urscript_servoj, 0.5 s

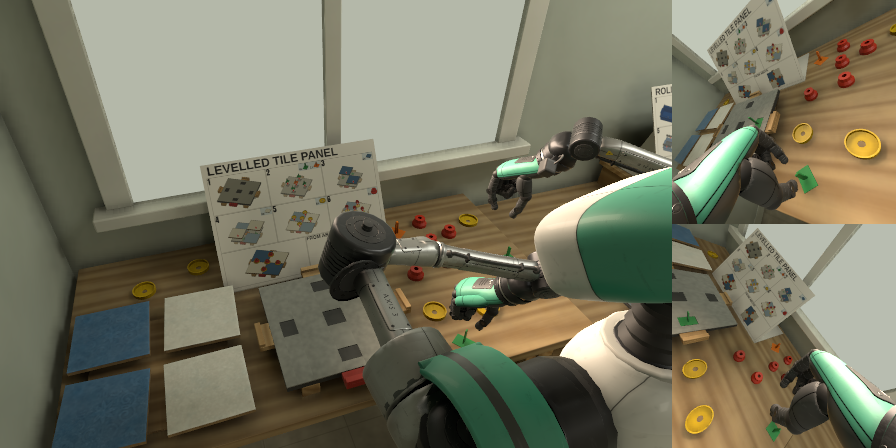R joints 96 67 -75 114 -98 68 -156, 509 -203 218, 0 1 -100, 90 43 1, 14, tips 15 26 124, 15 67 125, 7 43 74, -10 40 66, -21 39 59. L joints 104 4 -105 113 67 -103 140, 371 -53 74, 1 0 -100, -85 -53 -1, 14, tips 15 -26 124, 15 -67 125, 6 -44 74, -10 -41 66, -22 -39 60. Torso joints 249. Base. Camera -140 426 798, 75 -28 -60, -35 -93 0
servoj([1.6824, 1.1714, -1.3099, 1.9927, -1.7123, 1.1935, -2.7303]) # right
rq_move(217) # right
set_thumb([0.015, 0.026, 0.124]) # right
set_index([0.015, 0.067, 0.125]) # right
set_middle([0.007, 0.043, 0.074]) # right
set_ring([-0.010, 0.040, 0.066]) # right
set_little([-0.021, 0.039, 0.059]) # right
servoj([1.8191, 0.0759, -1.8291, 1.9643, 1.1696, -1.7935, 2.4428]) # left
rq_move(218) # left
set_thumb([0.015, -0.026, 0.124]) # left
set_index([0.015, -0.067, 0.125]) # left
set_middle([0.006, -0.044, 0.074]) # left
set_ring([-0.010, -0.041, 0.066]) # left
set_little([-0.022, -0.039, 0.060]) # left
set_torso([0.249])
set_base([0.000, 0.000, 0.0000])

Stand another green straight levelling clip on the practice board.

set_thumb([0.015, 0.025, 0.124]) # right
set_index([0.015, 0.068, 0.126]) # right
set_middle([0.006, 0.043, 0.073]) # right
servoj([1.7288, 0.0584, -1.9220, 1.9227, 1.0727, -1.7367, 2.4891]) # left
rq_move(217) # left
set_thumb([0.015, -0.026, 0.125]) # left
set_index([0.015, -0.068, 0.126]) # left
set_little([-0.021, -0.039, 0.060]) # left
